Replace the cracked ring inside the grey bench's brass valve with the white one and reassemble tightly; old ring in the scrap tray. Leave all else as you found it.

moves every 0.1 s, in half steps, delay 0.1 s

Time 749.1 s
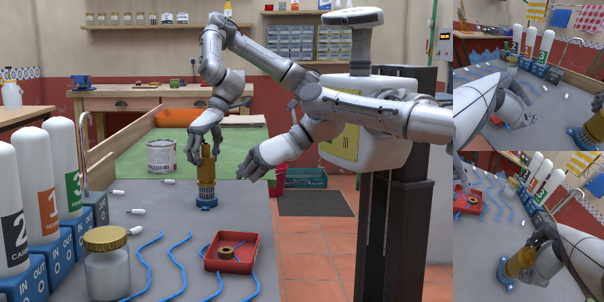C514 R481578555500600499417500444046t514520634i527582635m507582635r489546560e492485645 L508575508450572548569500572007t516466634i517432635m507453580r489457572e610538439

R502504502502612500500t504543485
R502504502502612502500t504544485
R502504502502612500500t504544484e517520400
R502504504502612500500t504544484m500480494
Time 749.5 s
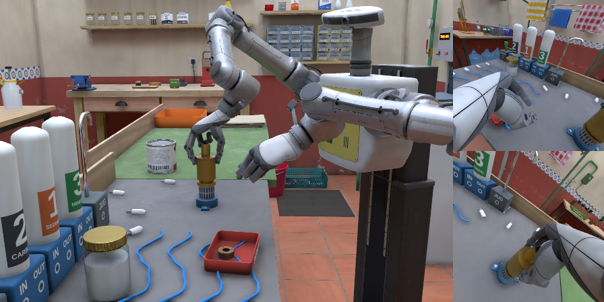C514 R481578554500600499402500522046t513520634i526582635m506582635r489546560e496483623 L508575507450572548569500572007t516466634i517432635m507453580r489457572e610538439

R502504504502612500500t504544484e512532422
R502504504502612500500t503544484
R502504504500612500500t503544484
R500504504500614498500t503544484e483554470
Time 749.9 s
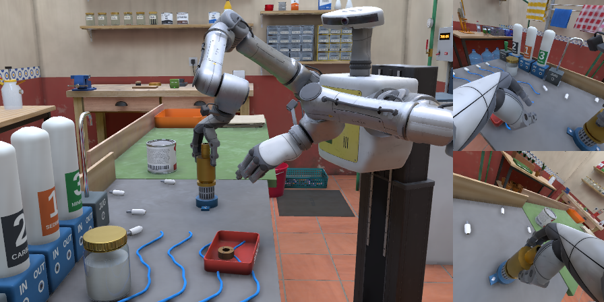C514 R481579554499600500450500587046t514520634i527582635m507582635r489546560e499488607 L508575507450572548569500572007t516466634i517432635m507453580r489457572e610538439

R502504504500612498500t503543484i497478495
R502504504500612500500t503544484
R503504506500612500500t503544484
R503504506498612500500t503544484
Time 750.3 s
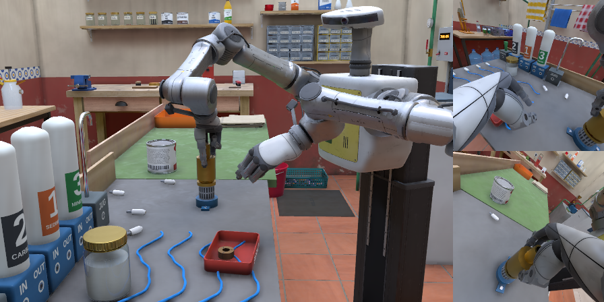C514 R481579554499600500530500595046t514520634i527582635m507582635r489546560e495498605 L508575507450572548569500572007t516466634i517432635m507453580r489457572e610538439

R503504506498612500500t503544484
R503504506498614498500t503544484
R503504506498614498500t503544484
R502502504498612498500t503544484i497479495
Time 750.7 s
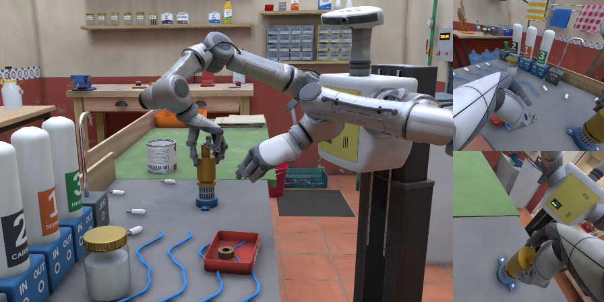C514 R481579554499600500590501543046t513519634i527582635m507581635r489546560e487504615 L508575507450572548569500572007t516466634i517432635m507453580r489457572e610538439

R502502504498612498500t503544484e486484594
R503502506498614500500t503544484
R505502506498614500500t503544484
R504502504498612500500t503544484
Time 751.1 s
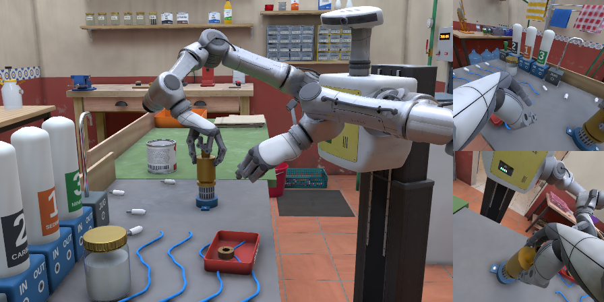C514 R481579554499600501593501463046t513519634i527582635m507582635r489546560e485500635 L508575508450572548569500572007t516466634i517432635m507453580r489457572e610537439

R504502504498612500500t503544484e526450570
R504502504498612500500t503545484
R504502504498606500500t501533491i497486497m500486496
R504502504498586500500t500510499i499496500m500496500
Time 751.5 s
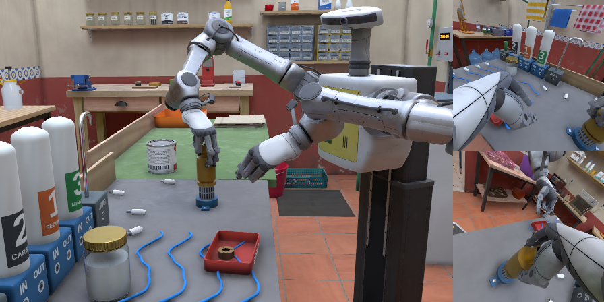C514 R481579554500600501536501407046t513519634i527581635m507581635r489546560e490488650 L508575508450572548569500572007t516466634i517432635m507453580r489457572e611537439

R504502504500560500500t500499500i501500500m500500501
R504502504500530500500i501500500m500501500
Rt500500499i500501500
Rt500500499
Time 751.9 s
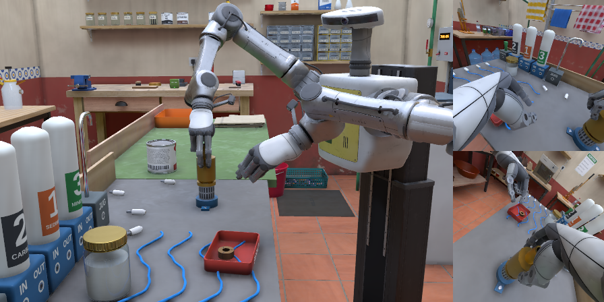C514 R481579554500600500491500400050t513516634i528583635m507583635r489546560e497478649 L508575507450572548569500572007t516466634i517432635m507453580r489457572e610538439

Rt500498500i499504500m500503500
Rt499493500i499508500m500507500r500499503
Ri499510500m500511500r500499506
Rt499496500i499505500m500507500r500499506
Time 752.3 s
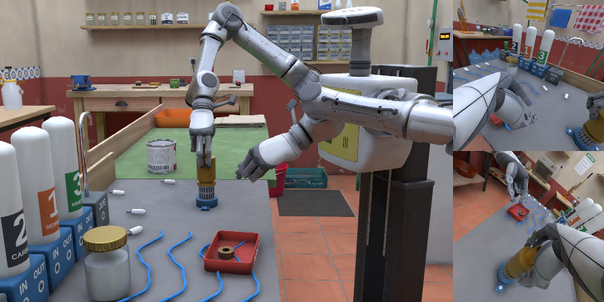C514 R481579554500600500490500400057t513514633i527587635m507587635r489546561e497478649 L508575508450572548569500572007t516466634i517432635m507453580r489457572e610538439

R500498502500490500500t500500501i499500500m500502500r500499506
R500498502500472500500i499497500m500497500r500499505
R500500502500442500500r500499504
R500500502500412500500t500501500i500499500r500499502
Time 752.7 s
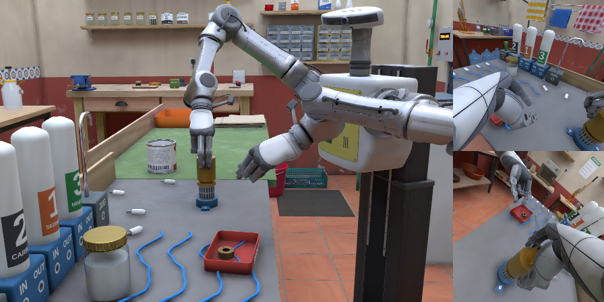C514 R481579554500600500499500400065t512511634i526591635m507593635r489544569e495481650 L508575507450572548569500572007t516466634i517432635m507453580r489457572e610538439

R498500504500394500500
R500500504500388498500
R502500502500388498500
R502498500500388498500e483548403
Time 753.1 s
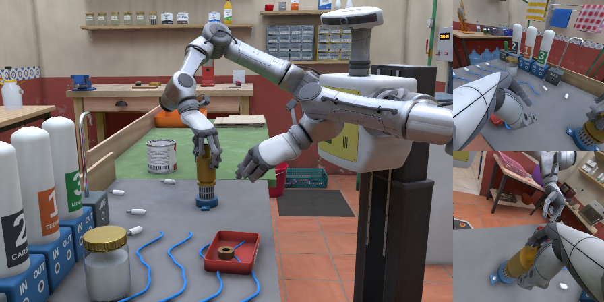C514 R481580555499600500566500425063t512512634i526590635m507591635r489543571e486495647 L507575508450572548569500572007t516466634i517432635m507453580r489457572e610538439

R502498500502388500500
R504498502502388500500
R502500502502388500500
R502500502502388500500e523514399
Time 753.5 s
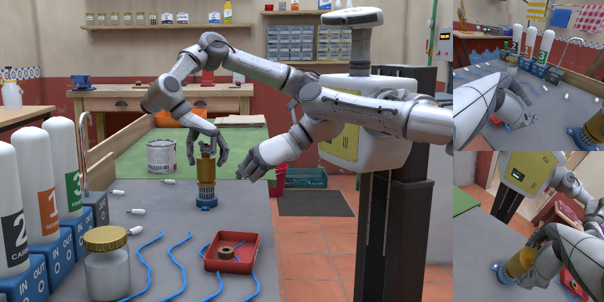C514 R481580554500600499600500498063t512512634i526590635m507591635r489543571e484504627 L508575507450572548569500572007t516466634i517432635m507453580r489457572e610538439

R502500502502390502500
R504496502502388502500
R504498502502388502500
R502498502500388502500
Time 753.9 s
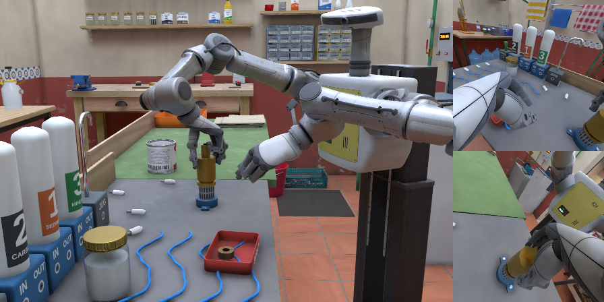C514 R481580554501600499570500572063t512512634i526590635m507591635r489543571e489504610 L508575507450572548569500572007t516466634i517432635m507453580r489457572e610538439

R502498504500388502500e531462470
R502498504502388502500
R502498502502388502500
R500498502500388502500
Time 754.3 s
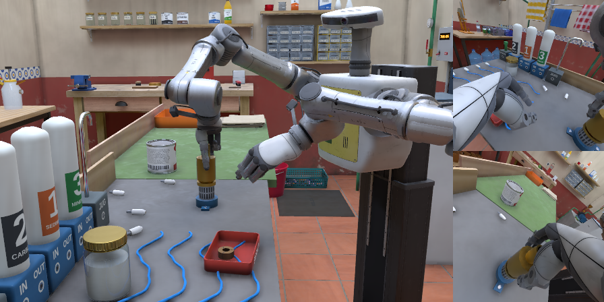C514 R481580555501600500495500600063t512512634i526590635m507591635r489543571e495497605 L508575507450572548569500572007t516466634i517432635m507453580r489457572e610538439

R500498502498388502500e512454533
R502496504498388500500
R502496504500388500500
R502498502500388502500e492474571
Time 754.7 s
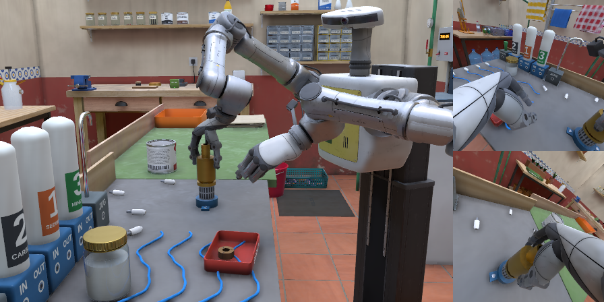C514 R481580554501600500423500564063t512512634i526590635m507591635r489543571e497487613 L508575507450572548569500572007t516466634i517432635m507453580r489457572e610538439

R502500502498390500500
R502498502498390500500
R502498504498388500500e475512607
R503500506498388498500
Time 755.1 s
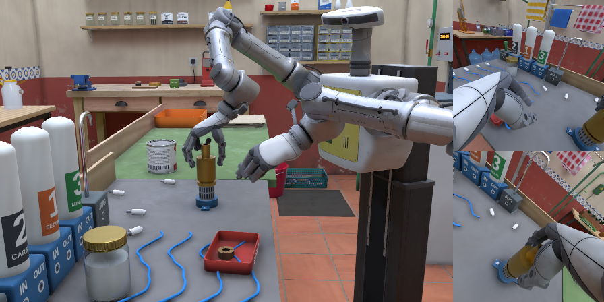C514 R481580554500600501401500487063t512512634i526590635m507591635r489543571e494484631 L508575507450572548569500572007t516466634i517432635m507453580r489457572e610538439

R502498504498396498500
R500498504498406498500
R500498502498416498500t500501500i500498500m500498500
R500498500498432498500t501504500i500495500m500495500
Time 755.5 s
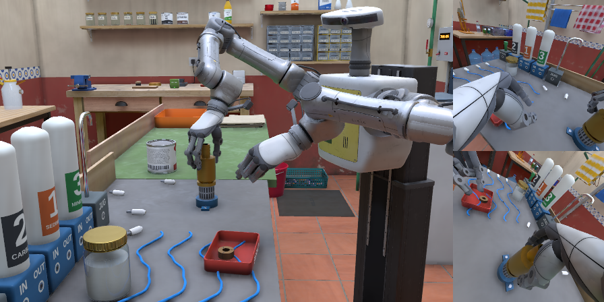C514 R481580555500600502438501421063t512512634i526590635m507591635r489543571e489491652 L508575508450572548569500572007t516466634i517432635m507453580r489457572e610538439

R498498500496450498500i500495500e478556539
R498498502496472498500t501504500i500495500m500495500
Rt501504500i500495500m500495500
Rt501504500i500495500
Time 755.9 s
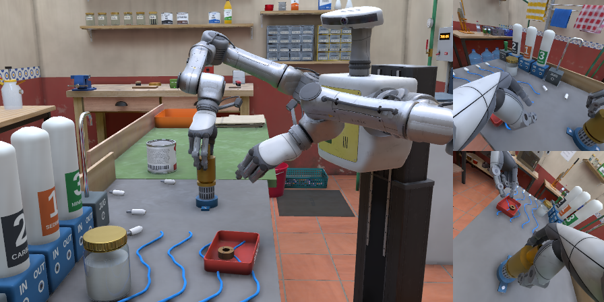C514 R481580554499600501472500404054t513515634i526585635m507586635r489543571e485500660 L507575507450572548569500572007t516466634i517432635m507453580r489457572e610537439

Rt500499500i500501500m500501500
R502500504500504498500t500505500i500498500m500498500
R504500504500518498500t501511498i499495499m500496499r500500497
R504500504500536500500t501515498i499492499m500493499
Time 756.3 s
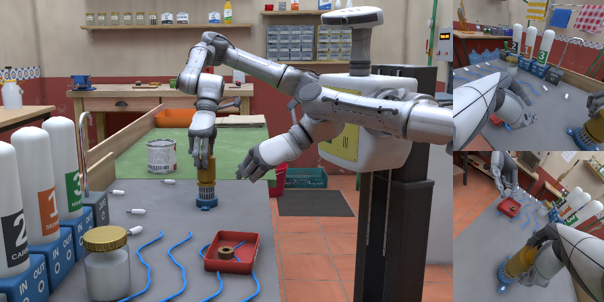C514 R481580554500600500472500404052t513516634i526584635m507585635r489543571e485501660 L508575507450572548569500572007t516466634i517432635m507453580r489457572e610537439

R504500502502558500500t501513498m500492498r500500497
R504498502502574500500t501513498i499491499m500491498r500500497e521446437
R504498502500586502500t500513498r500500497
R502498502500600502500t500513498r500500497
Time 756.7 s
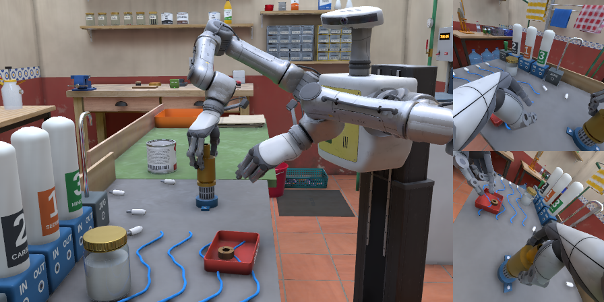C514 R481580554501600500438501422049t513519634i526584635m507584635r489543567e489490652 L508575507450572548569500572007t516466634i517432635m507453580r489457572e610537439

R502498502502610502500t500513498r500501497
R502498502502612502500t500514498r500501497e527482380
R504498502502612502500t500514498r500501497
R502498504502612502500t501514498r500501498
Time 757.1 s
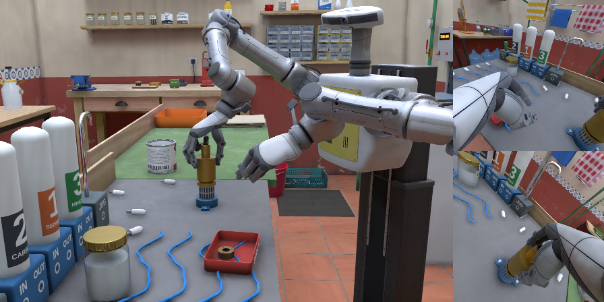C514 R481580554501600499401501487049t513518634i526583635m507583635r489544563e494484631 L508575507450572548569500572007t516466634i517432635m507453580r489457572e610538439

R502498504502612502500t500514498r500501498
R502498504502614500500t501515498r500502499e509532417
R502500504502612500500t501515498i499493499
R502498504502610500500t501515498m499493499
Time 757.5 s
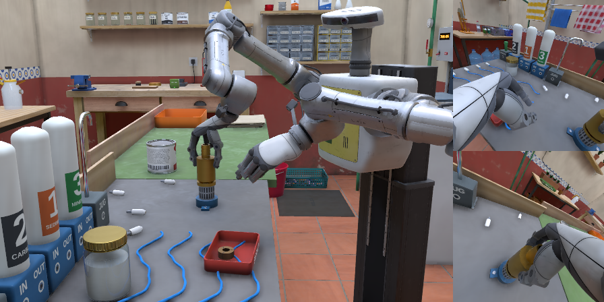C514 R481580554500600499424501565049t513518634i526582635m507583635r489546561e497488613 L508575507450572548569500572007t516466634i517432635m507453580r489457572e610538439

R502498504500610500500t501515498
R502500504500610500500t501515498
R502500504500610500500t501515498m500493498e481550488
R502498504500610500500t501515498
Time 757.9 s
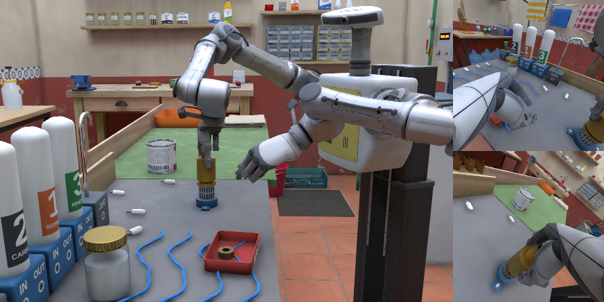C514 R481581554500600500497500600049t513518634i526582635m506583635r489547561e494498605 L507575507450572548569500572007t516466634i517432635m507453580r489457572e610538439

R502498504500610500500t501515497
R502500504500610500500t501515497
R502500504498610500500t501515498
R502498504498610500500t500515498
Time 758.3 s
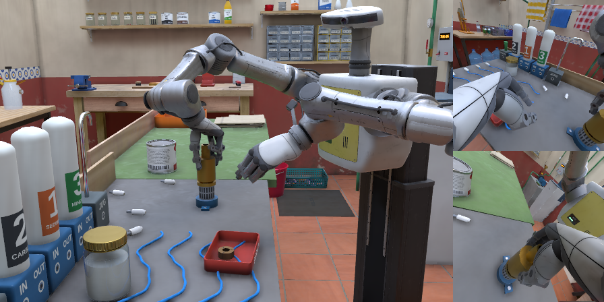C514 R481581554500600501571500571049t513517634i526582635m507583635r489547561e489506610 L507575507450572548569500572007t516466634i517432635m507453580r489457572e610537439

R503498506498610500500t500515498
R502498504498612500500t501516498m500494499
R502498504498612500500t501516498
R503498506496610500500t501516498e497474601
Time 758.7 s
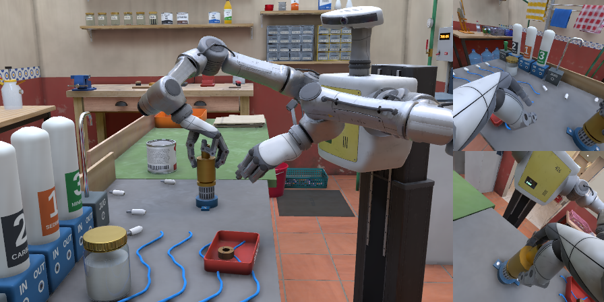C514 R481581554499600502600501496049t513517634i526582635m507582635r489547561e483506627 L508575507450572548569500572007t516466634i517432635m507453580r489457572e610537439

R505498506496612500500t500516498
R504498504496612500500t500516498
R504498504498610502500t500516497
R504498504498610502500t500516497
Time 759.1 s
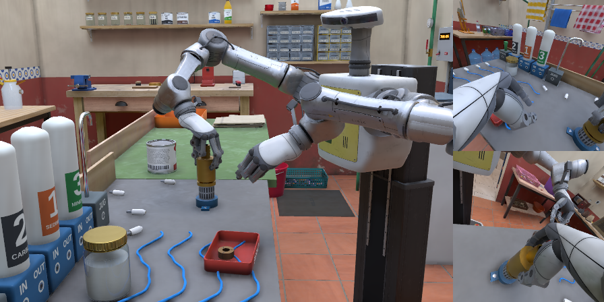C514 R481581554501600501565501424049t513517634i526582635m507582635r489547561e484499647 L508575507450572548569500572007t516466634i517432635m507453580r489457572e611537439

R504498504496600502500t500509499i500496500m500496499
R505498506496576502500t500501500i500499500m500499500
R504498504498548502500t500499500i500501500m500501500
R504498504500522502500t500499500
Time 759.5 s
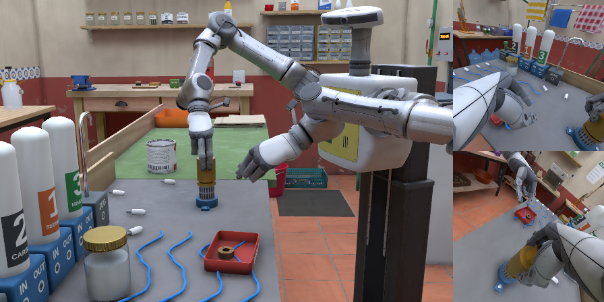C514 R481581554501600500499500400050t513517634i526583636m507583635r489547561e493484651 L508575508450572548569500572007t516466634i517432635m507453580r489457572e611537439

Rt500499500i500501500m500501500
Rt500499500i500501500m500501500
Rt499496500i500505500m500504500
Rt499496500i499508500m500506500r500498505
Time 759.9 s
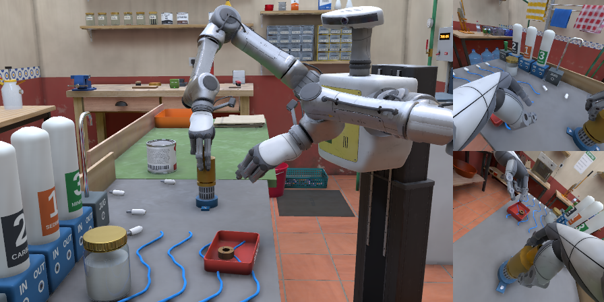C514 R481581554501600500489500401053t513515634i526584635m507585635r489547561e495480649 L508575507450572548569500572007t516466634i517432635m507453580r489457572e610537439

Ri499506500r500499506
R502498502500498502500i500502500m500502500r500499506
R502498502500484502500r500499505
R502498502500466500500r500498504
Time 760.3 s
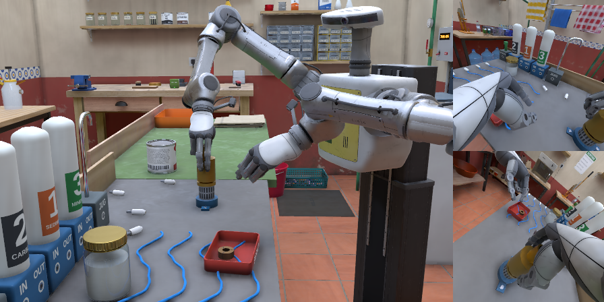C514 R481581554500600500490500401063t512511634i525591636m507591635r489545566e495480649 L508575507450572548569500572007t516466634i517432635m507453580r489457572e610537439

R500500504500436500500r500499503
R498500504500408500500r500499502e450586503
R498500504500392498500
R502498502500388498500
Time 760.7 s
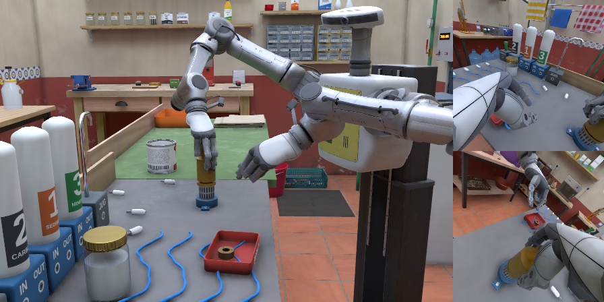C514 R481581555499600501534501406063t512511634i526591636m507591635r489544571e488492652 L508575508450572548569500572007t516466634i517432635m507453580r489457572e610538439

R502498500500388498500
R502498500500388498500e487544401
R502498502502388500500
R504498502502388500500
